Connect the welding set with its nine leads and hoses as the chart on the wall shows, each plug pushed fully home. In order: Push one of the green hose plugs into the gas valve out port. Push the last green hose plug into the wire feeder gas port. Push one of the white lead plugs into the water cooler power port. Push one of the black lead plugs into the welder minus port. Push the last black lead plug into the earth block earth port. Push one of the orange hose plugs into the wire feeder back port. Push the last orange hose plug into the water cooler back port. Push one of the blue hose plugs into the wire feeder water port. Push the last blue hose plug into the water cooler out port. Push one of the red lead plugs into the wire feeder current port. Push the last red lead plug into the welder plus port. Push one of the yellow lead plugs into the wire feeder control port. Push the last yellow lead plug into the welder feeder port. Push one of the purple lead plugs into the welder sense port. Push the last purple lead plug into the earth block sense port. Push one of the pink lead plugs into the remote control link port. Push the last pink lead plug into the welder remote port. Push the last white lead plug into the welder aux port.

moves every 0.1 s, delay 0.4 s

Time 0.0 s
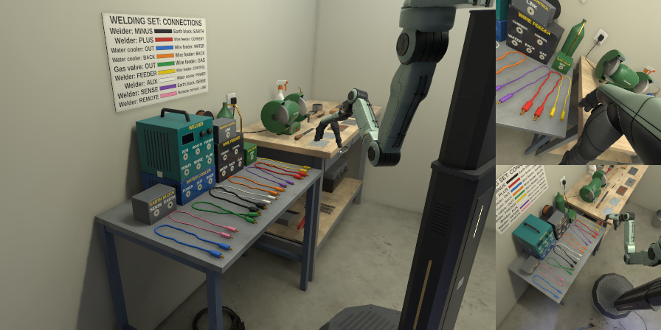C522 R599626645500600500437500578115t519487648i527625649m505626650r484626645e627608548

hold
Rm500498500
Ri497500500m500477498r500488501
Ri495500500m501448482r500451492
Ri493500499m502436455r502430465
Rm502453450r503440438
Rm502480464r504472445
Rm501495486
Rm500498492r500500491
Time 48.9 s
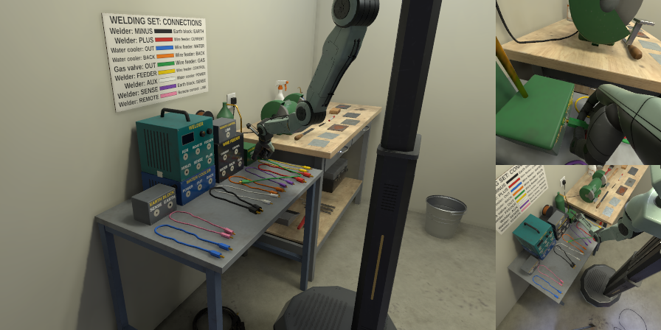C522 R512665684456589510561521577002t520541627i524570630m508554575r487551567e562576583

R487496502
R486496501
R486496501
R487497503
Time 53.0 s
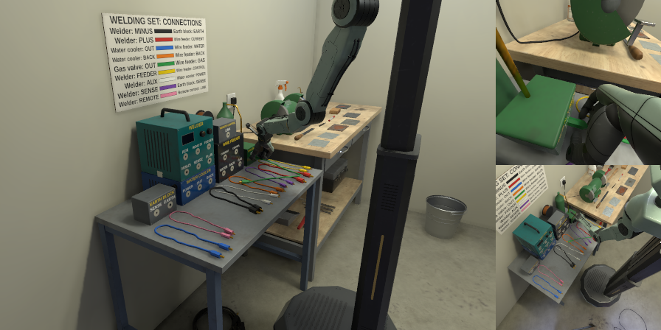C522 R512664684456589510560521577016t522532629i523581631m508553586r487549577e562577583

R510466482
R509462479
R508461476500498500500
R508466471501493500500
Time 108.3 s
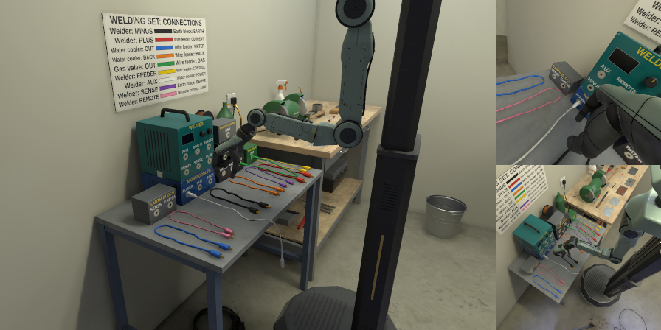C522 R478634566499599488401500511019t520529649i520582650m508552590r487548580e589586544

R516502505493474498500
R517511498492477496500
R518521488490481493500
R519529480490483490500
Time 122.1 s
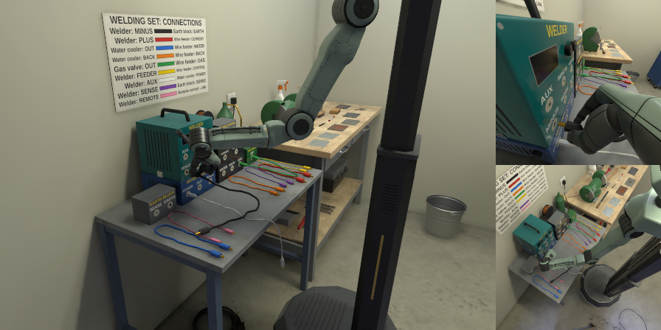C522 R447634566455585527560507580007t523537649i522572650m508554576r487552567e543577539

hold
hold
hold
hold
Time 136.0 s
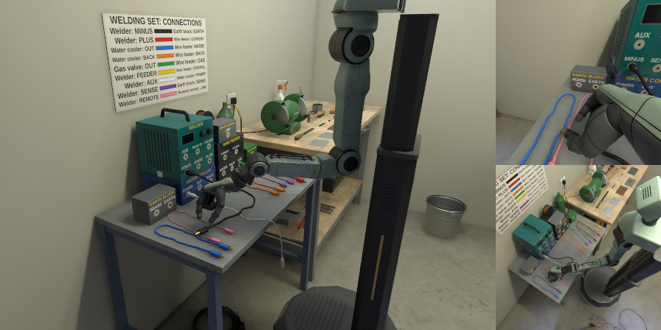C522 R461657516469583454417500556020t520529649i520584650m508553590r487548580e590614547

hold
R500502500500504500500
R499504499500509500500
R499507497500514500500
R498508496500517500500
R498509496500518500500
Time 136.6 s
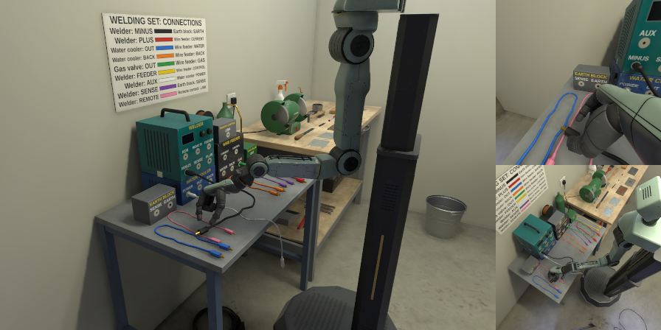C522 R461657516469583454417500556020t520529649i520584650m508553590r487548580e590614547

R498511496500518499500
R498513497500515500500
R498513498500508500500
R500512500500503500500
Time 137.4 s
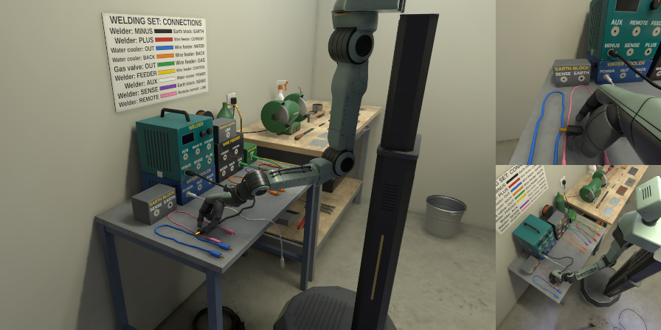C522 R459666514453583469445500584020t520529649i520584650m508553590r487548580e583614545

hold
hold
hold
Rt499503500i500496500
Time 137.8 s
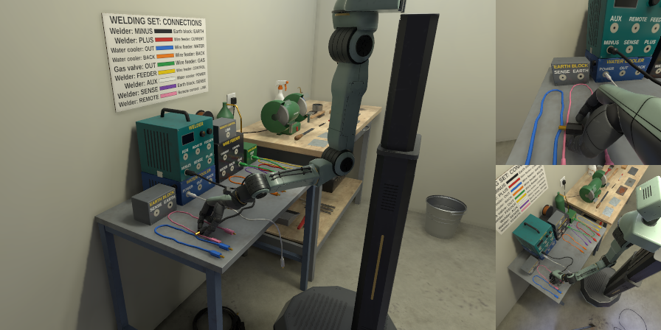C522 R459667515453583469446500584020t520529649i520583650m508553590r487548580e583614545

Rt499505500i500494500
Ri500493500
Rt499505500i501493500
Rt499505500i501493500
Rt499505500i501493500
Rt499501499i500498499
Rt500515496i502485495m500500498r500500498
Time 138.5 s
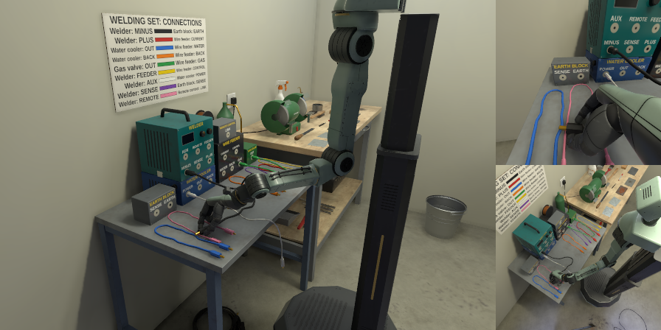C522 R459667514453583469446500584013t521533649i521577651m508553590r487548580e583614545

Rt501530489i505471487m500499496r500500496
Rt503543481i508461479
R500500500i507462480m500500496r500500496
R500496501i505461480m500500496r500500497
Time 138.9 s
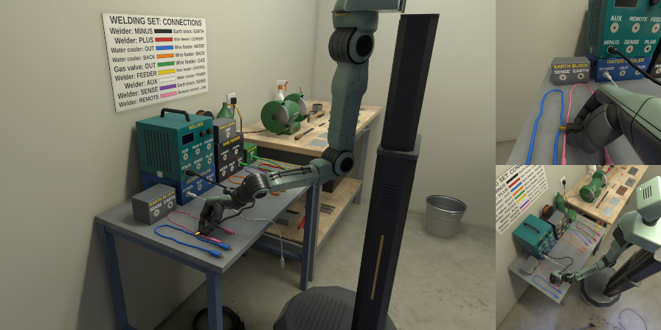C522 R459667514453583469446500584009t521534649i521573650m508553589r487548580e583614545

R500489500t504539483i507463481m500500496r500500497
R500480500t503532488i506469486m500500496r500501497
R500479500t502524492i505475490m500500496r500501497
R500484500t501518494i503481493m500500496r500501497
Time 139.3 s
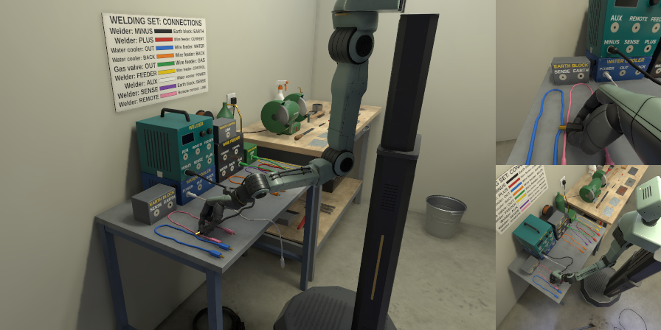C522 R459667514453583469446500584006t521537648i521571650m508552584r487548574e583614545

R500490500m500500496r500501497
Rm500501497r500501497
hold
Rt502520494m500502499r500502498
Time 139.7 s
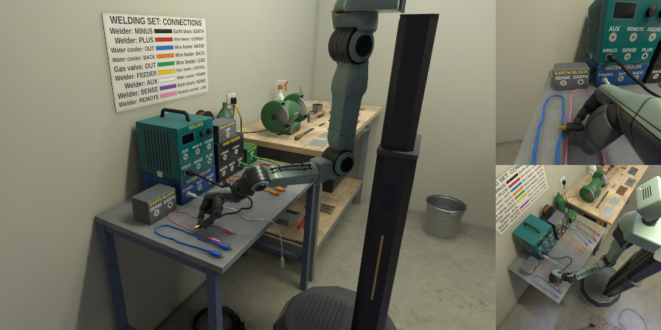C522 R459659515453583469446500584007t521536648i525572650m508552579r487549571e583614545

hold
R500500501500501500500
R498499503499505499500
R496499505498509498500
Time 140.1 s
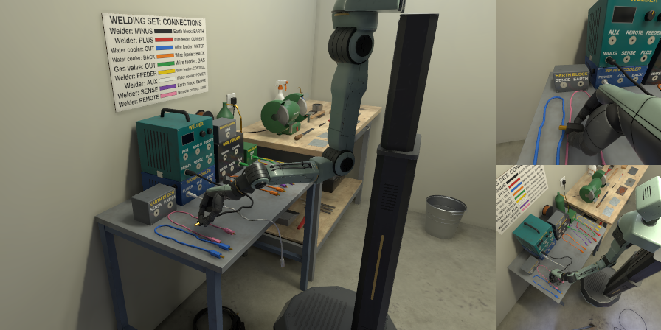C522 R459658514453583469446500584008t520536648i521572650m508553576r487551568e583614545

R494498508497515498500
R492498511496520497500
R490498513495524497500t503524492i504477491
R488498516495527497500t503528490i505474489
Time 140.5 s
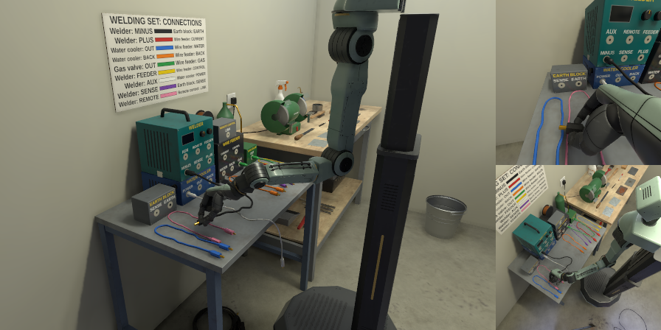C522 R458657516452583471452502588008t521536648i521572650m508554576r487552567e581614544

R488498516495528497500t504532489i506470487
R488497516494529498500t504536486i506466484
R488497516494529498500t505539484i505462481
R488498516494528499500t505541482i508461480
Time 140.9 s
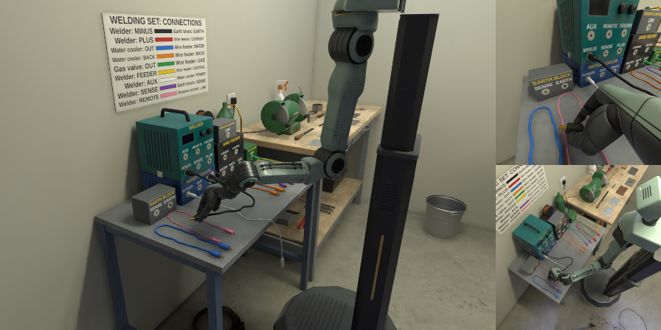C522 R454657522446583483485511598008t521536648i522572650m508554576r487552567e570613539

R487499515494528500500
R485500516494526500500
R483502516494523500500
R481506515496519501500
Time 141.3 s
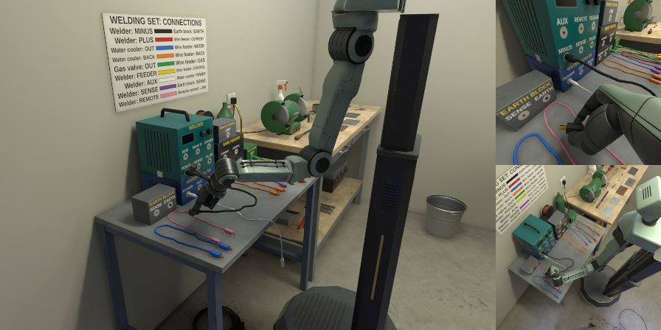C522 R448656530444583499528520594007t521537648i521572650m508554576r487552567e555609533

R479508514497515501500
R479508512498511501500
R483507510498506500500
R488504507499503500500
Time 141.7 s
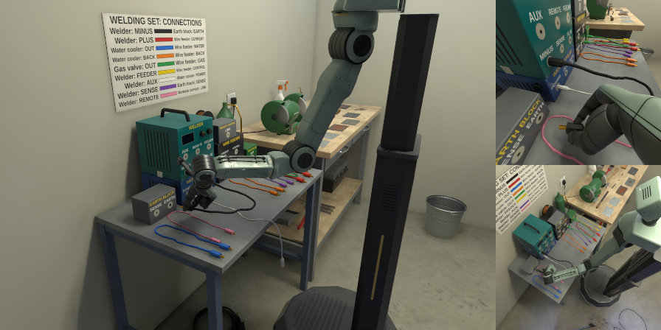C522 R441657538444582512558528576007t521537648i521572650m508554576r487552567e540602531

R493501505
R496500502
Rt505535486i507466484
Rt504528490i505472488m500500498r500501499
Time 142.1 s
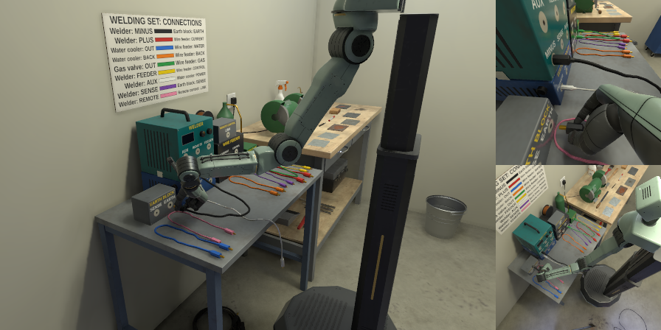C522 R434660543445582517566530568007t521537648i521572650m508554576r487552567e529597531

Rt503521493i504479492
Rt502519494i503481493m500500499r500500499
Rm500500501r500499500
hold
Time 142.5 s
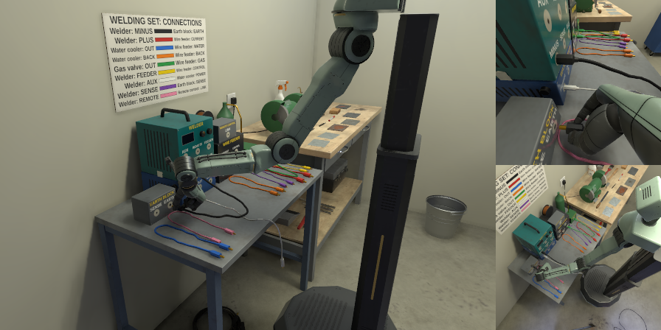C522 R433660543445582517566530568007t521537648i521572650m508555575r487552567e528596531

hold
hold
R500499501500499501500
R500499501501498502500
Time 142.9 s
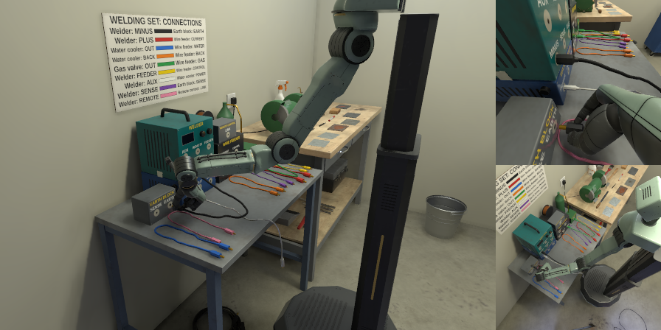C522 R433660543445582517566530568008t521536648i521572650m508554575r487552566e528596531

R499500502502498503500
R497500502502498503500
R497500502
R498500502
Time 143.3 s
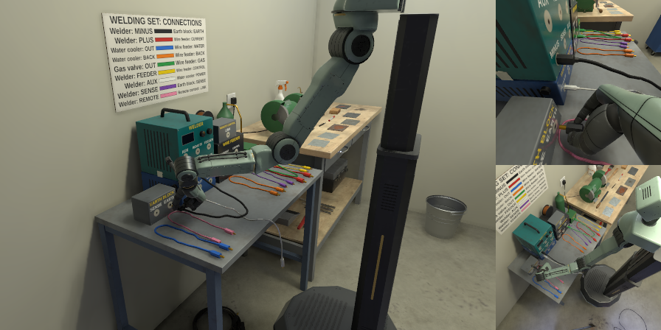C522 R433660544444581516565531570008t521536648i521572650m508554575r487552566e530597531

hold
hold
hold
hold
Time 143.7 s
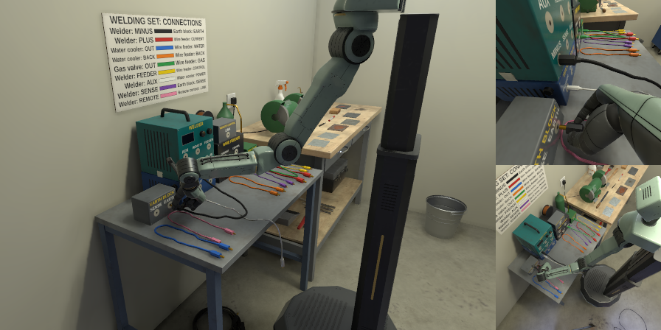C522 R431660544441579517563531571008t521536648i521572650m508554575r487552566e530597531

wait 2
R499500500
R498500501500499500500
R496499502
R496499502
R497500502
hold
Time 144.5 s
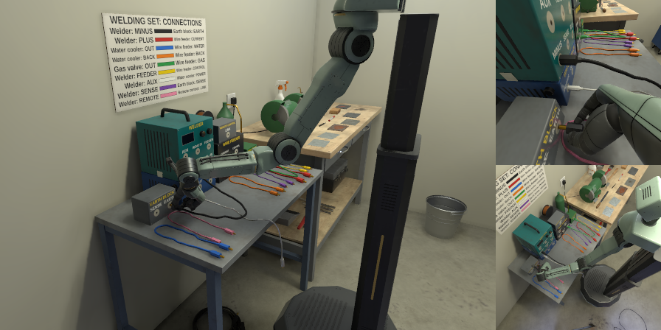C522 R431660545441579516562531572008t521536648i521572650m508554575r487552566e530597532

hold
Rr500500501
R499500500
hold
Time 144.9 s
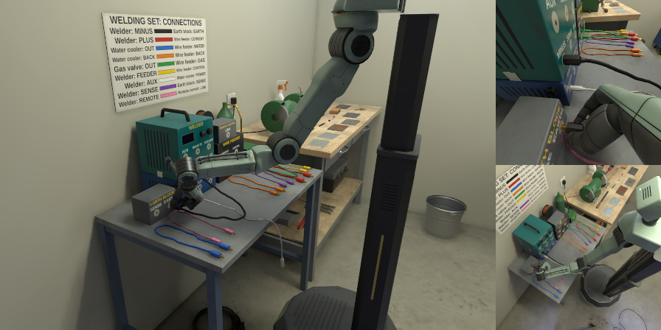C522 R430660545441579516562531572008t521536648i521572650m508554575r487552566e529596532

Rt503521493i504479492
Rt503525492i505475490
Rt503529490i505471488
Rt504533488i505467485
Rt503534486i503464482
Rt505537484i505461480
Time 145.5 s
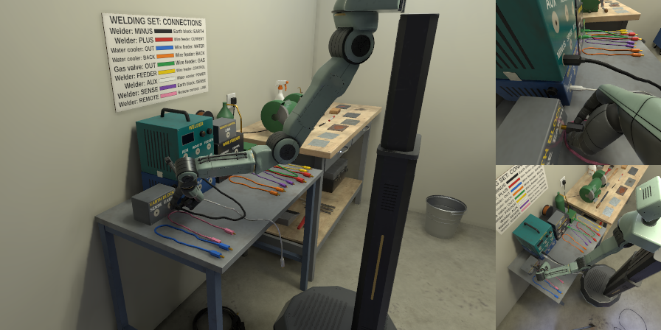C522 R430660545441579516562531572008t521536648i522572650m508554575r487552567e529596532

Rt505536485i507463482
Rt504530489i505470487
Rt503526491i505473489
R499500501t504530488i506469486
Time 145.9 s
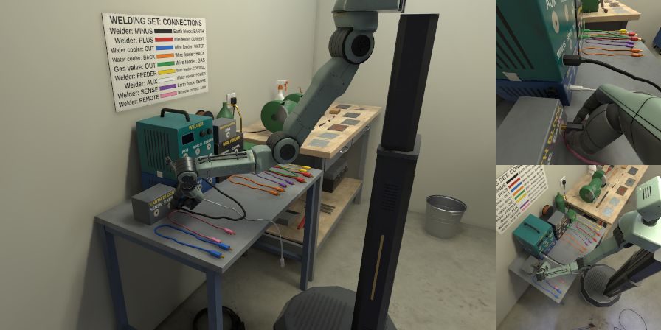C522 R429660545441579516562531572007t521537648i522572650m508555575r487552567e529596532

R497500502500500501500t504534486i505465483
R495499502t505538484i507462481
R492499504t505539482i508460479
R489499505t506539482
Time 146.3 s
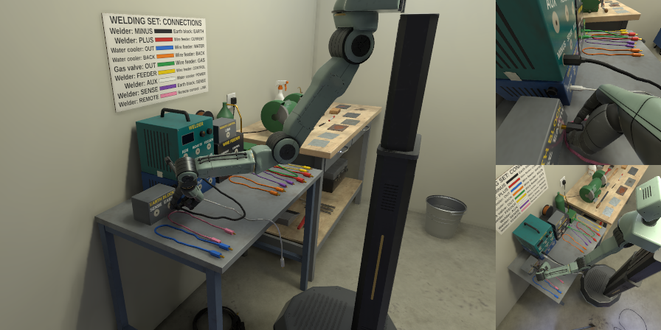C522 R430660545441579516562531572007t521537648i523572650m508555575r487552567e529596532

R489499504
R488498503
R488498502
R489498500
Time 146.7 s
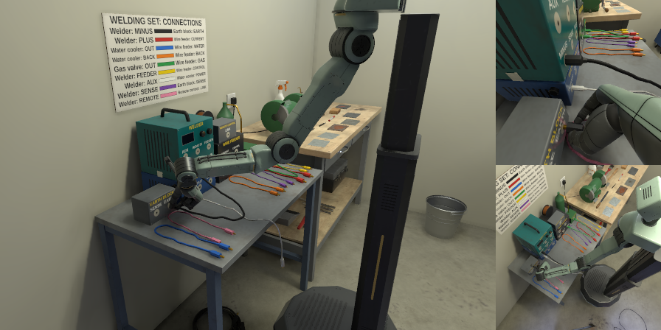C522 R428660546441579516562531572007t521538648i521572650m508555575r487552567e527595532

Rt506536484
R491499501t504537483
R492499503
R493500504
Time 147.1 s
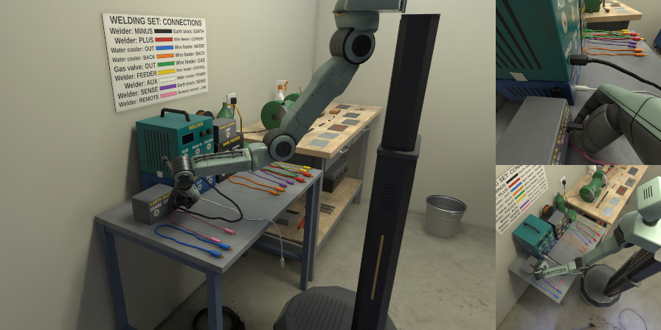C522 R426660547441579517562531572006t520539648i521574650m508555575r487552567e525594532

R494501505
R496501504
R499501502
R500501501
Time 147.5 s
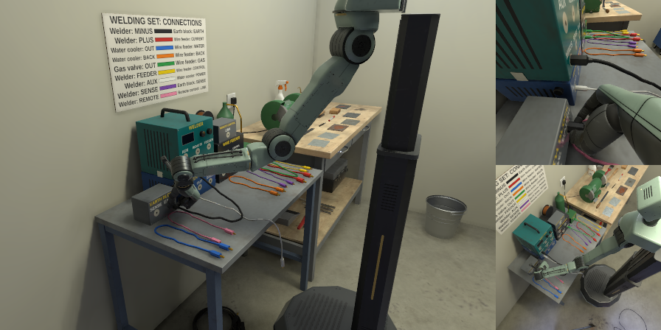C522 R426660547441579517562531572005t520540647i521574650m508555575r487552567e525594532

R500501501500500500500
hold
hold
hold
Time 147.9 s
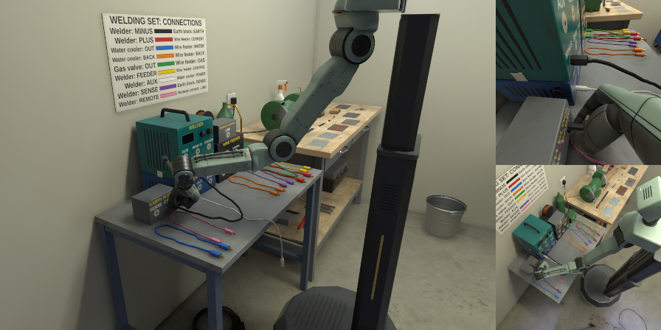C522 R426660547441579516562532572006t520539647i521574650m508555575r487552567e526595532

hold
R500501501
hold
R501500500
R501500499
Rt504535484i507461481
Rt503531487i506465484
Rt502528490i505468487
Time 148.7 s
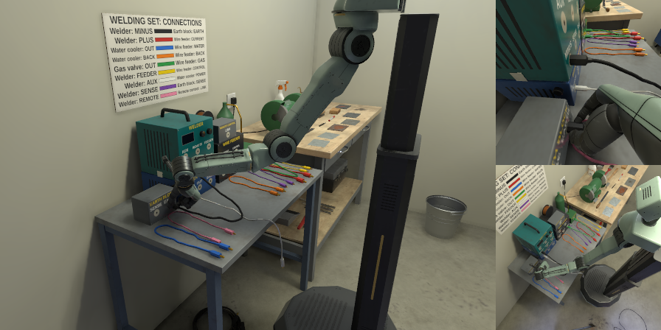C522 R426660547441579516562532572006t520539648i521574650m508555575r487552567e526595532

R501500500t501521493i503475491m500500499r500501499
Rt500519494i502477492
Rt501524492i503474490m500499500
Rt502529489i505470487m500500501r500499501
Rt503533487i506467485
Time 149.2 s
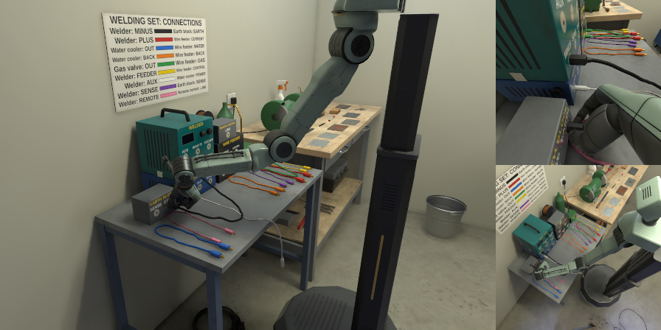C522 R427660547441579516562532572007t521538648i522573651m508555575r487552567e526595532

Rt502526490i504473489
Rt499509497i498489496r500501499
Rt499499500i498500500m500500499
Ri499501500
